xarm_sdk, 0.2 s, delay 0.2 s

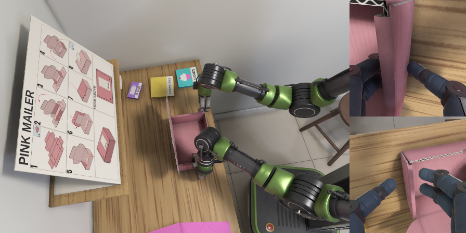R 594 -277 935, 5 26 -96, -23 94 24, 30, tips 0 -24 145, 12 23 146, -12 23 147. L 597 -25 846, 21 -12 -97, -22 96 -17, 10, tips 0 8 143, 12 -19 145, -12 -19 146. Base. Camera 603 267 1966, 9 -42 -90, -99 -10 -5
right.set_servo_cartesian([593.9, -276.7, 934.8, 165.9, 5.9, -168.0])
right.set_gripper_position(201)
right.move_thumb(0.0, -24.0, 145.4)
right.move_index(11.5, 22.8, 146.5)
right.move_middle(-11.5, 23.0, 146.5)
left.set_servo_cartesian([597.0, -25.4, 846.5, -170.2, 9.9, -165.5])
left.set_gripper_position(67)
left.move_thumb(0.0, 7.8, 142.8)
left.move_index(11.5, -19.3, 144.9)
left.move_middle(-11.5, -19.1, 145.6)
base.move(0.0, 0.0, 0.0)

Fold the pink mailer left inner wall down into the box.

right.set_servo_cartesian([593.9, -276.7, 934.4, 165.9, 5.9, -168.0])
right.set_gripper_position(204)
right.move_thumb(0.0, -24.3, 144.7)
right.move_index(11.5, 23.3, 146.7)
right.move_middle(-11.5, 23.1, 146.4)
left.set_servo_cartesian([597.0, -25.2, 846.2, -170.2, 9.9, -165.5])
left.set_gripper_position(204)
left.move_thumb(0.0, 22.8, 144.3)
left.move_index(11.5, -23.5, 146.5)
left.move_middle(-11.5, -23.1, 146.7)
